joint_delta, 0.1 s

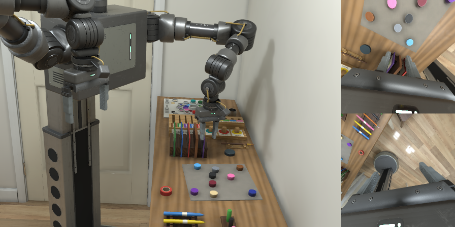R joints 147 53 -122 137 -78 33 167, 361 -348 406, 0 0 -100, 0 -100 0, 110. L joints 91 36 -114 125 -70 -12 -37, 402 243 131, 0 0 -100, -56 -83 0, 40. Torso joints 819. Base. Camera 1106 -1029 833, -53 75 -39, 81 59 5

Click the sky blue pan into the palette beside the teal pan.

R500498501500501501502500 L474424474475529469467500
